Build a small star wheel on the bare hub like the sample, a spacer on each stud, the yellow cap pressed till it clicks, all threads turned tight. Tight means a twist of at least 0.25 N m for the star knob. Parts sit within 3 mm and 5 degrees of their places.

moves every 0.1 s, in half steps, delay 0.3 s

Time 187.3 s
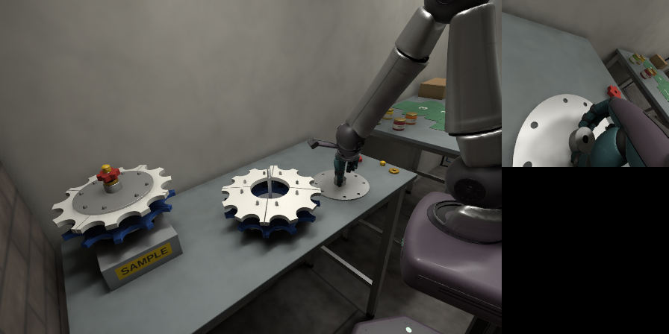C529 R567621445500600500529500596034t515521625i524570625m507571626r490540566l479539560e592493387

Rt502523493i499491498m499489496r500500497
Rt502523494i498488498m500486496r500500497l501501497
hold
Rr500500497
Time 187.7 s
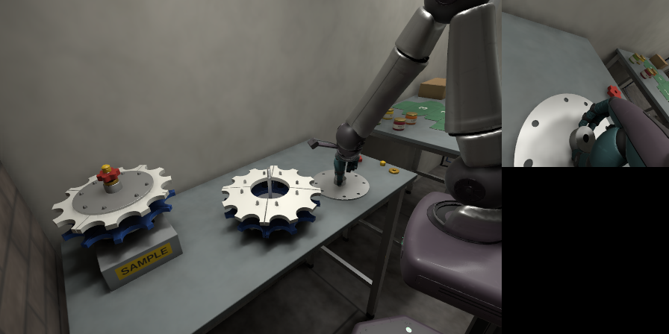C529 R567622445500600500529500596032t515524624i524570625m506572625r490540564l479539557e592493387

Rt502524493i499489497r500501497l500500498
hold
R501498497r500501497l500500498
hold
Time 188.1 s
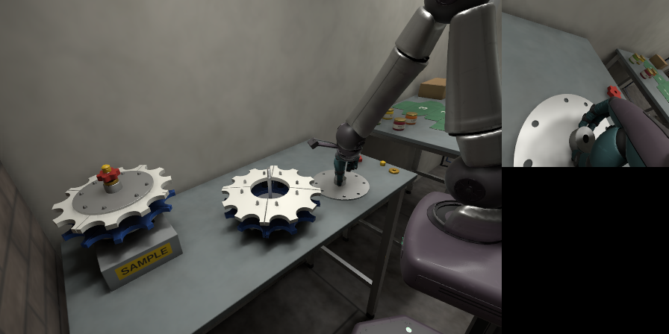C529 R567621445500600500529500596032t515524624i523569625m506571625r490540560l479540555e592493387

hold
R501474497t501524493r500501499l500501499
R500444496500502500500
R492404493500504500500
R482372487500508500500r499501499l500501499
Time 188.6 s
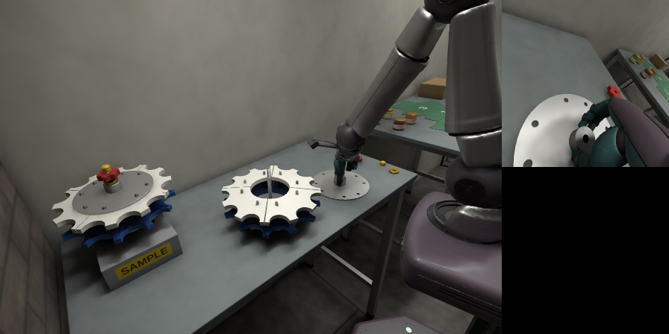C529 R567621445500600500529500596032t515524624i524569625m506571625r490541557l479540552e592493387

R461362476500510500500
R444364465500512500500
R425376450498514501500
R409390443498518501500
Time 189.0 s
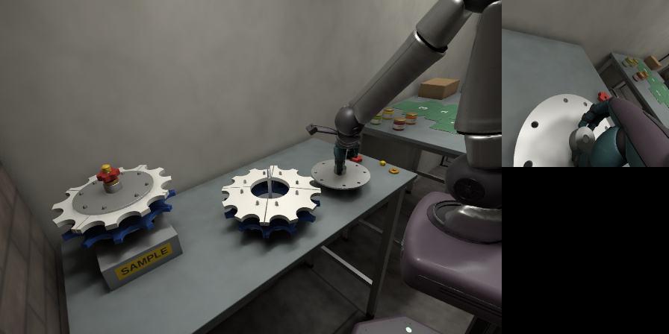C529 R565607444500600500532499595032t515524624i524569625m506571625r490542556l478542551e599489377

R396406436498520501500
R389420431500520500500
R383432427500520500500
R379442425500522500500
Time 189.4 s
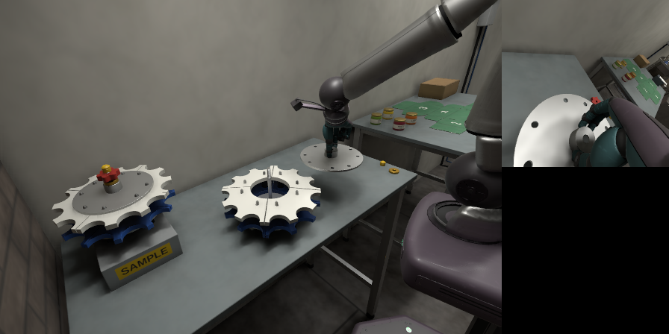C529 R553588436500600500539500592032t515524624i524569625m506571625r490542556l478542551e605487367

R376452424498522501500
R374460423498522501500
R374472423498520501500e402530549
R376484424500518500500e395538546
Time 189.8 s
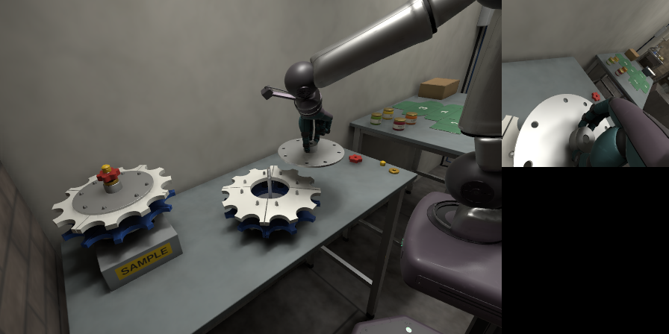C529 R534577425500600500550499587032t515524624i524569625m506571625r490542556l478542551e600488371

R395502434500514500500
R418514447500510500500
R450514468
hold
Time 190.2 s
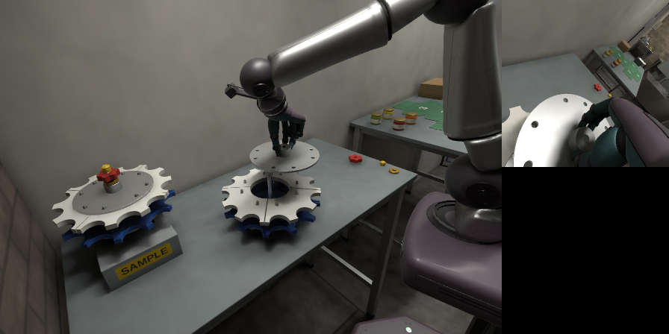C529 R514574413500600500559500580032t515524624i524569625m506571625r490542556l478542551e585492378

R495500496
hold
hold
hold
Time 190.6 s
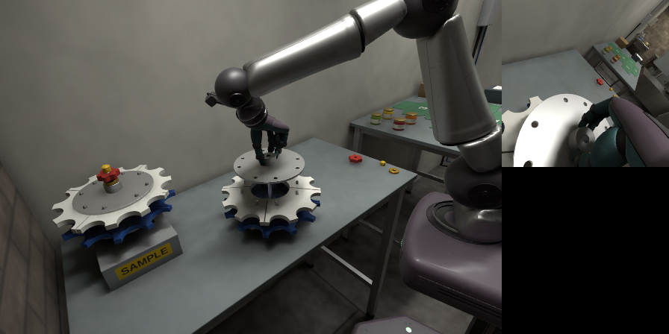C529 R505576407501600500562499578032t515524624i524569625m506571625r490542556l478542551e574497381

R501500502
R501504502497500499500
R499510503
R501512502
R503512501
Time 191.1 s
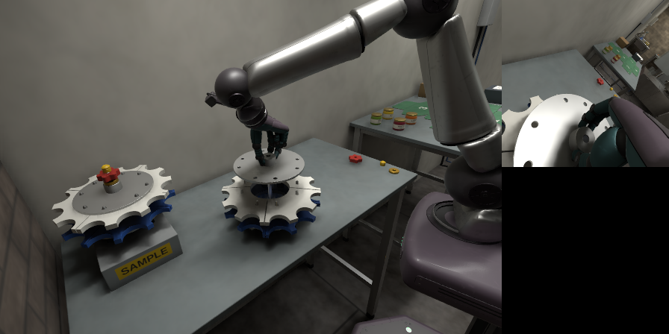C529 R505576407501600500562500579032t515524624i524569625m506571625r490542556l478542551e574497381

R504512500
R503496501
R503494501
hold
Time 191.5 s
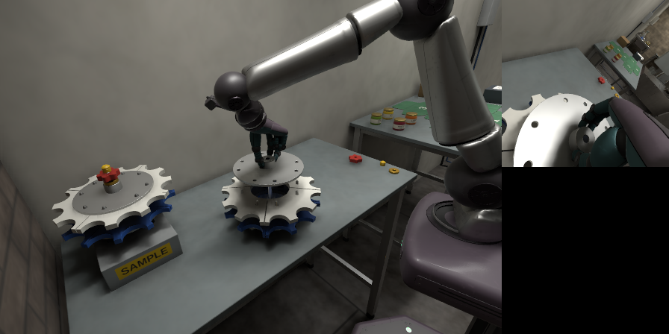C529 R505579407501600499562500578031t515524624i524569625m506571625r490542556l478542551e573498382

hold
hold
hold
hold
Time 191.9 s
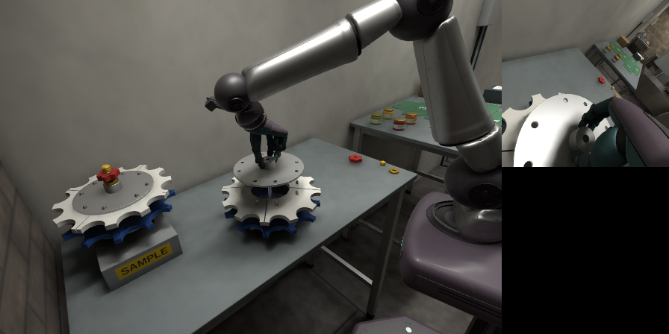C529 R505579407501600499562500578031t515524624i524569625m506571625r490542556l478542551e573498382

R503496501
R503498501
hold
R500500500
R501500497
hold
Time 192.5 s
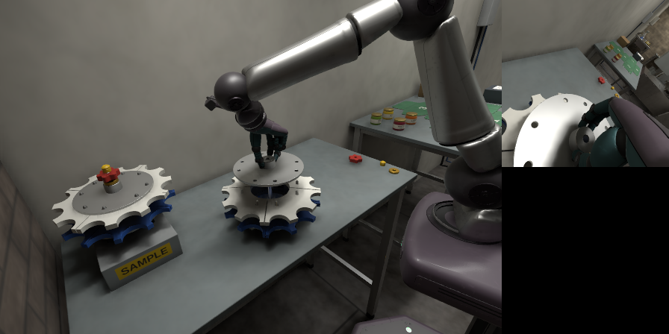C529 R505579407501600499562500579031t515524624i524569625m506571625r490542556l478542551e573498382

R503498496
R505496497
hold
R506496499
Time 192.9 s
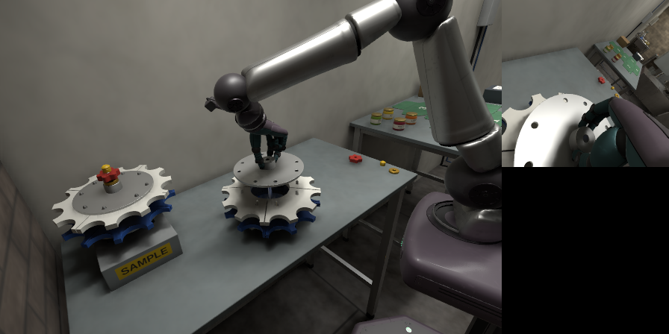C529 R505579407501600499562500578031t514524624i524569625m506572625r490542556l478542551e572498382

R505498502
R505498504
R500498504
R500498504
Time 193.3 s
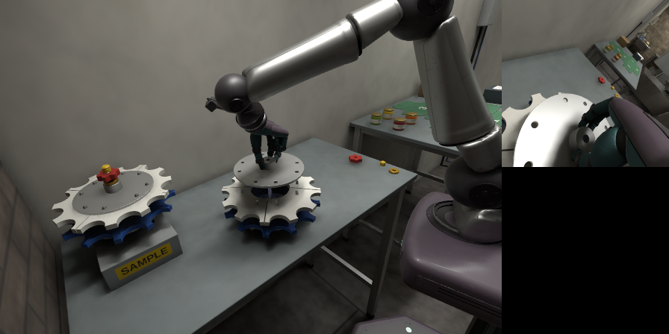C529 R505579407501600499562500579031t515524624i524569625m506572625r490542556l478542551e573498382

R498498501
R499498498
R500498496
R502498495
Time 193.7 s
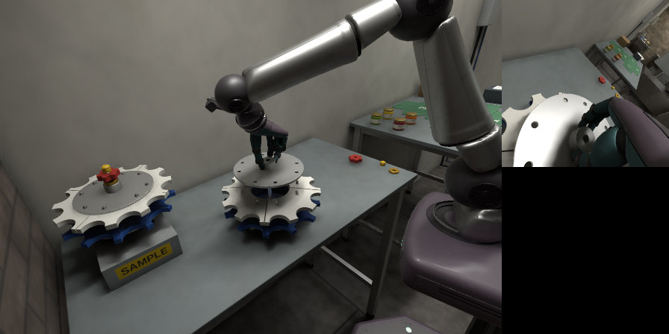C529 R505580408501600499562500579031t514524624i524569625m506572625r490542556l478542551e573498382

R503498494
R506498494
hold
R505496497500500500500
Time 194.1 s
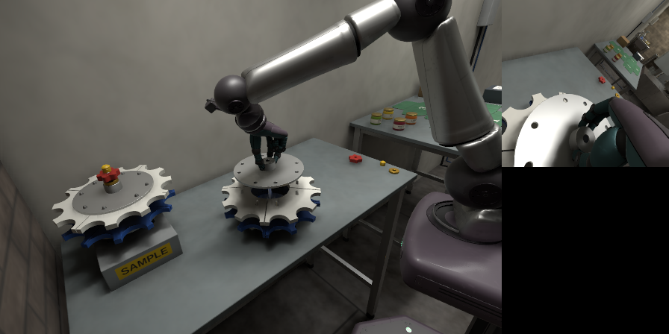C529 R505580407501600499562500578031t514524624i524569625m506572625r490542556l478542551e572498382

hold
hold
hold
R503498501
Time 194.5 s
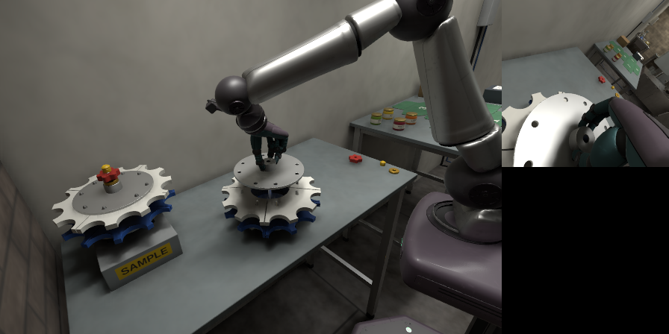C529 R505580407501600499562500578031t515524624i524570625m506572625r490542556l478542551e572498382

R504502503
R505506504
R504508503
R504510503
R504510503
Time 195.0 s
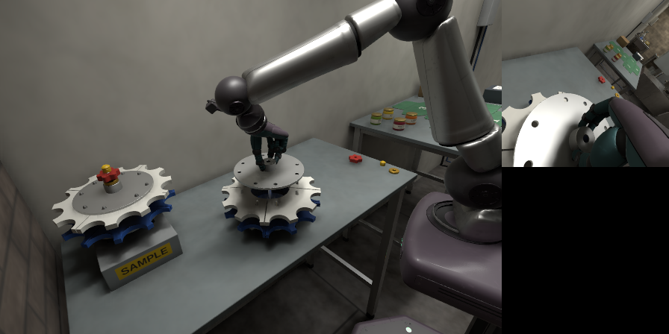C529 R505580407501600499562500578031t515524624i524569625m506572625r490542556l478542551e572498382

R503510501
R503510501
R503510501
R503510501
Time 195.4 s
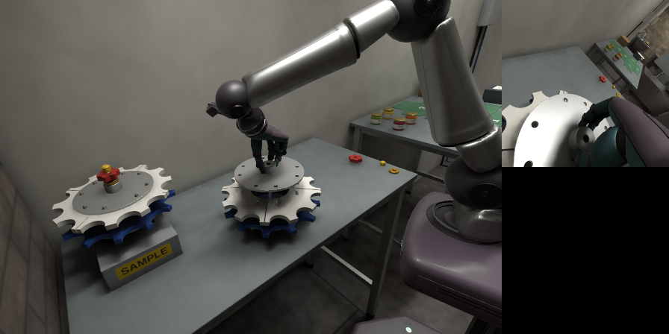C529 R505583407501600499562500578031t515524624i524569625m506572625r490542556l478542551e572498382

R504510500
R504510500
R504510500
R503510501
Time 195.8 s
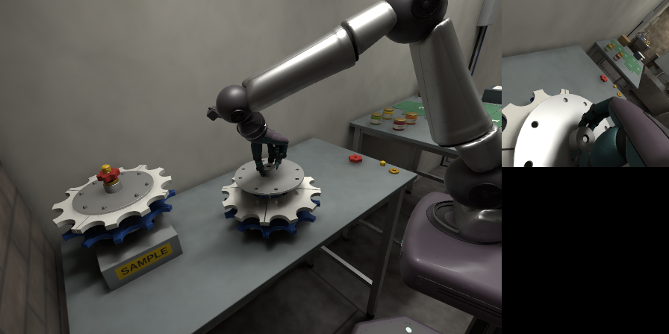C529 R505585407501600499562500578031t515524624i524569625m506572625r490542556l478542551e571499382

R503512501
R503512501
R503510501
R503510501
